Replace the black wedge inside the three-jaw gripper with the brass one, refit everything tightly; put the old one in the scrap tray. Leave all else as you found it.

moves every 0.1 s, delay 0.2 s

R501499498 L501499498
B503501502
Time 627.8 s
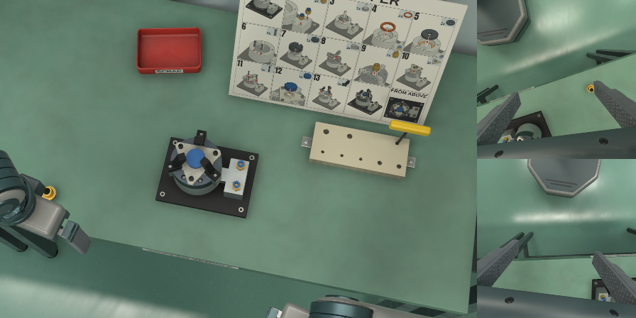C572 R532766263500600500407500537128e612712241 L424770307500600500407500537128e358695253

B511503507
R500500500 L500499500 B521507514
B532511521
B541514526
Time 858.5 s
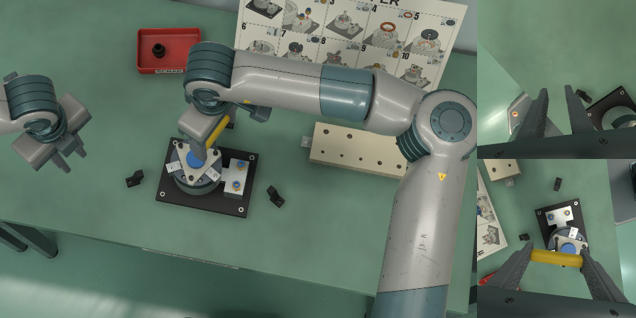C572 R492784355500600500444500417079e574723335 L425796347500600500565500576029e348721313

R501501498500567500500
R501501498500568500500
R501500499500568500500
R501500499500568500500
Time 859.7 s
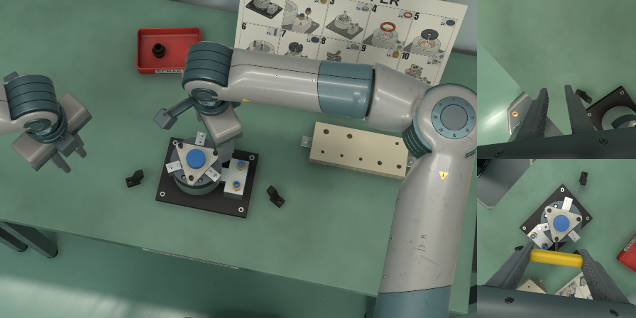C572 R491784355500600500463500593079e574716334 L425796347500600500565500576029e348721313

R501500499501530500500
R501500499500530500500
R501500499500530500500
R501500499500530500500
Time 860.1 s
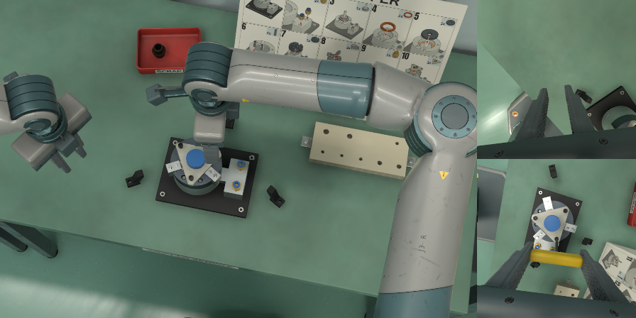C572 R491784355500600500509500600079e574713333 L425796347500600500565500576029e348721313

R501500499500529500500
R501500499500529500500
R501500499500529500500
R501500499500530500500
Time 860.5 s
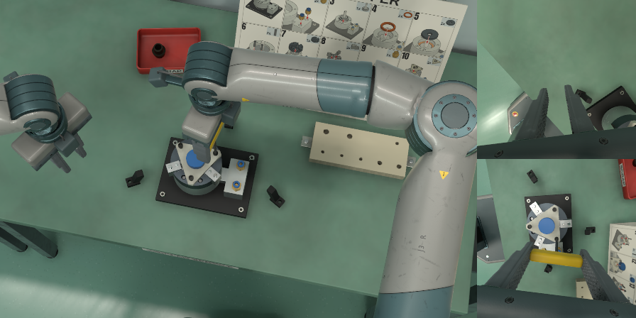C572 R491784355500600500543500590079e573712333 L425796347500600500565500576029e348721313

R501500499501530500500
R501500499501530500500e498493499
R501500499500530500500
R501500499500530500500
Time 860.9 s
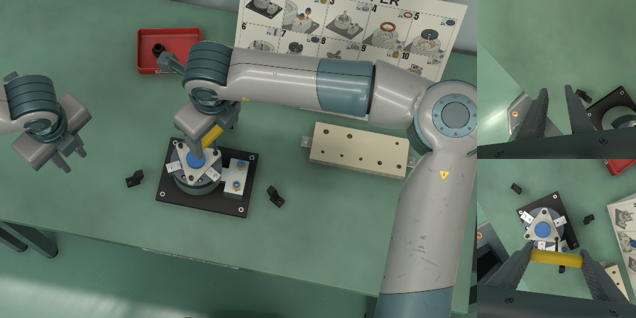C572 R491784355500600500571500570079e573710332 L425796347500600500565500576029e348721313

R501500499500529500500
R501500499500524500500
R501500499500518500500
R501500499500514500500
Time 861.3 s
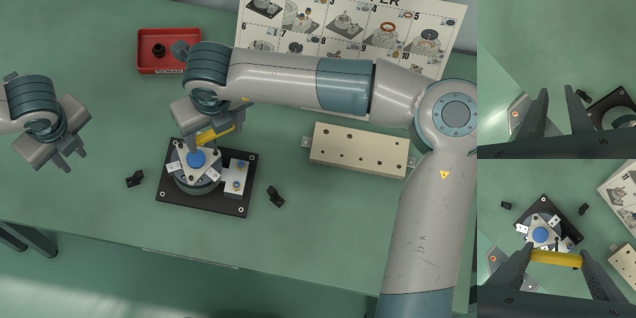C572 R491784355500600500590500543079e573708332 L425796347500600500565500576029e348721313

R501500499500512500500
R501500499500511500500
R501499499500500500500
hold
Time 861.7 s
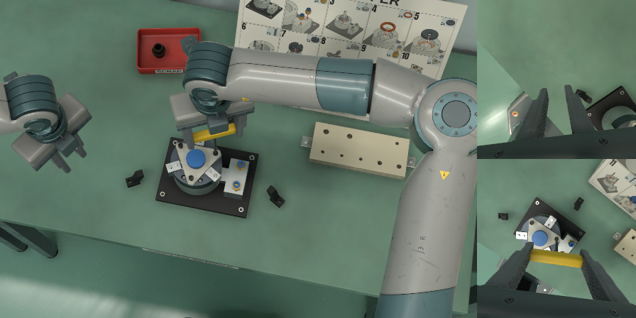C572 R491784355500600500597500526079e573707332 L425796347500600500565500576029e348721313

hold
hold
hold
R501499499501496500500
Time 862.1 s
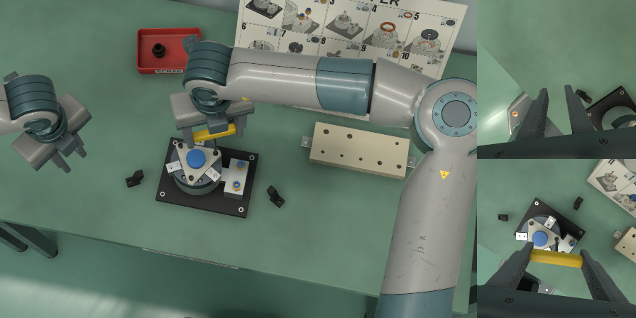C572 R491784355500600500597500525079e573707332 L425797347500600500565500576029e348721313

R501497499501492500500
R501492499500492500500
R500485499500495500500
R497476499500494500500
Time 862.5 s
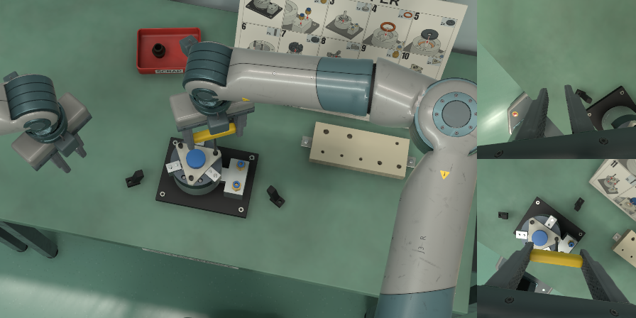C572 R491784355500600500595500531079e573707332 L425796347500600500565500576029e348721313

R492472500501489500500
R484475502501478500500
R476482503500468499500
R469491504500460499500
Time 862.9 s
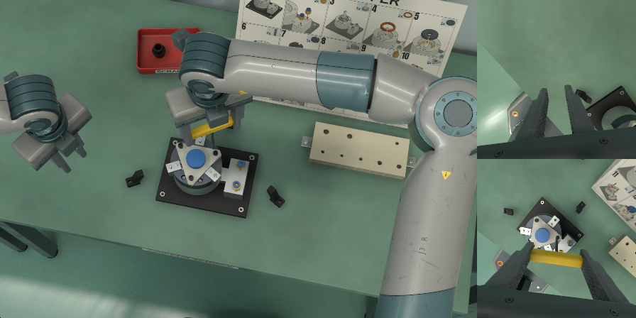C572 R490778355500600500593500537079e572704331 L425796347500600500565500576029e348721313

R467498505500457500500
R470506504500461500500
R477513503500468501500
R486517502501480501500
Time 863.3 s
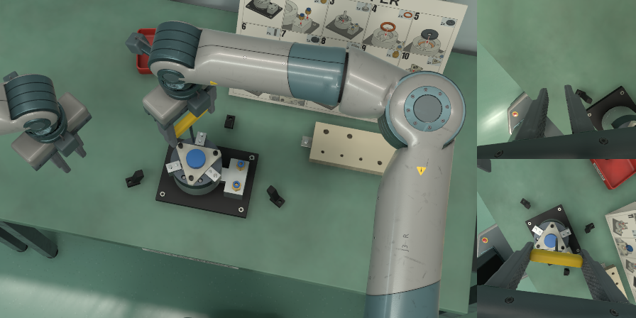C572 R480774357501600500565500576079e563705333 L425797347500600500565500576029e348721313

R493518500501489501500
R498513499
hold
hold
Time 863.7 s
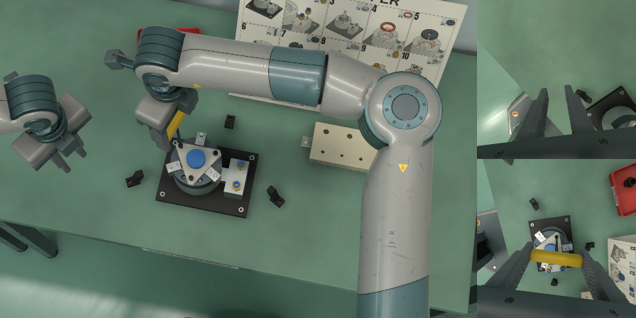C572 R474780358500600500546500589079e557710335 L425797347500600500565500576029e348720313

hold
R501499499
hold
R501499499500502500500
R501500499500504500500
R501501499500505500500
